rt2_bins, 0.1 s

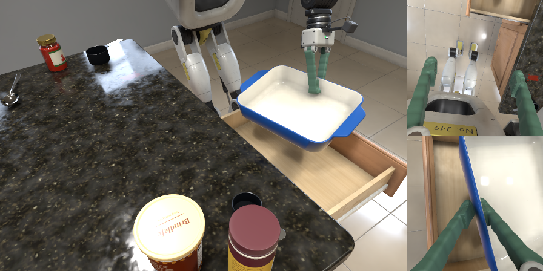R 688 -102 991, 42 -25 -87, 11 -94 32, 5. L 351 -66 1339, 0 0 -100, 0 -100 0, 124. Camera 1117 -723 1451, -65 36 -67, 53 85 -5

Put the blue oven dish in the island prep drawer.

0 129 131 112 130 129 128 255 128 128 128 128 128 128 0
